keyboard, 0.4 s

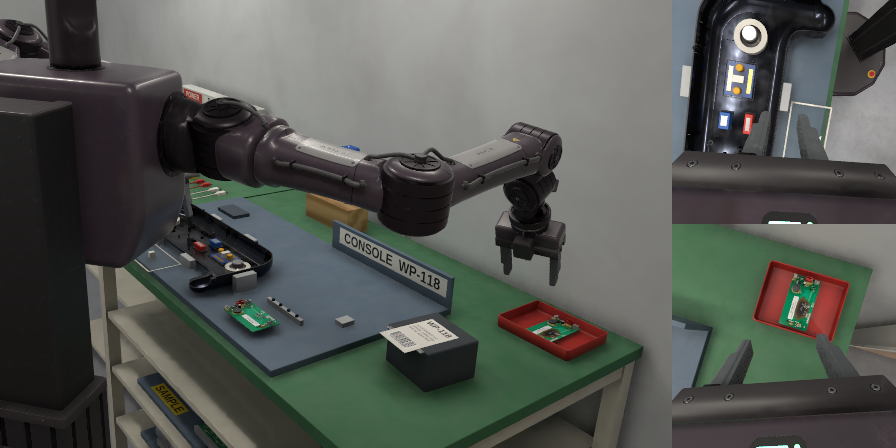R 379 509 1182, 23 90 36, 86 -1 -52, 74. L -329 533 1499, 23 94 -26, -75 0 -66, 30. Base. Camera 664, 1 34 94, 100 -4 0

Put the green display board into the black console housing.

R> a96 f1 s69 q25
